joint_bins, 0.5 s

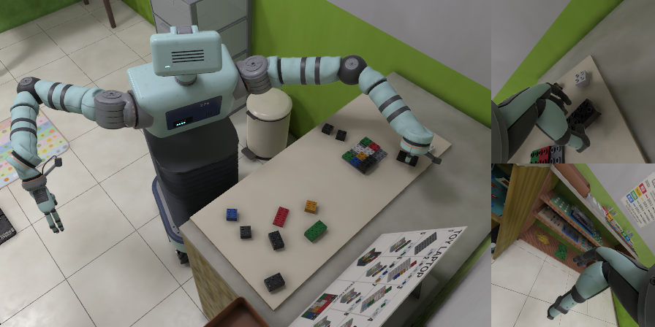R joints -56 50 66 134 107 -63 11, 264 -498 823, 0 0 -100, 100 0 0, 81, tips 13 -10 103, 18 89 104, 3 90 105. L joints 109 84 -108 62 -137 121 -97, 525 610 856, -1 0 -100, 62 -79 0, 27, tips 13 -12 91, 13 -67 91, 5 -37 62. Torso joints 111. Base. Camera 1049 -216 1892, -55 24 -80, 41 91 0

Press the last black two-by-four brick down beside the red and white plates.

128 128 128 128 128 128 128 255 128 128 128 128 128 128 128 128 128 121 129 131 133 131 122 136 81 128 127 128 128 129 128 128 128 128 128 128 128 128
